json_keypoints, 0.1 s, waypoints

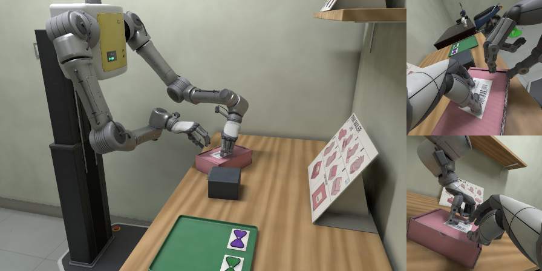R 493 12 914, 61 3 -79, 71 -46 54, 22, tips 16 32 134, 26 70 135, 7 70 135, -11 43 71. L 572 13 871, -23 -7 -97, -11 99 -5, 10, tips 17 -33 122, 18 -70 123, 7 -47 80, -11 -44 71. Base. Camera 764 -1250 1430, -20 92 -35, 98 21 -1
{"right": {"points": [419.1, 8.8, 1008.4, 477.8, 22.0, 902.4, 507.8, 2.6, 925.1], "thumb": [15.5, 31.8, 133.6], "index": [25.9, 70.3, 135.3], "middle": [7.3, 70.2, 134.8], "ring": [-10.6, 43.4, 71.1]}, "left": {"points": [599.7, 21.9, 987.7, 570.6, 28.1, 870.5, 573.8, -1.4, 871.9], "thumb": [16.8, -32.6, 121.6], "index": [18.1, -70.1, 123.5], "middle": [7.2, -46.9, 80.0], "ring": [-10.6, -43.5, 71.4]}, "base": [0.0, 0.0, 0.000]}

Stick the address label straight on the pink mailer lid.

{"right": {"points": [413.7, 9.0, 1009.0, 472.4, 22.2, 903.0, 502.5, 2.7, 925.8], "thumb": [15.1, 31.6, 133.6], "index": [25.9, 70.8, 135.3], "middle": [6.8, 70.8, 134.8], "ring": [-10.6, 43.4, 71.2]}, "left": {"points": [599.1, 22.9, 980.2, 569.4, 29.2, 863.1, 572.8, -2.2, 864.7], "thumb": [16.8, -31.1, 122.5], "index": [17.9, -69.7, 123.9], "middle": [7.1, -47.0, 79.3], "ring": [-10.6, -43.5, 71.7]}, "base": [0.7, -0.3, 0.000]}
